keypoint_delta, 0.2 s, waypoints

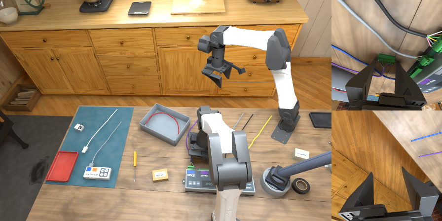R 232 764 819, 4 100 -1, -63 2 -78, 75. L 110 862 475, -21 98 2, -6 1 -100, 52. Camera 880, -6 76 65, 100 8 0

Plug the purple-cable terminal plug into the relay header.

R500500500 L501502501500499504499499495
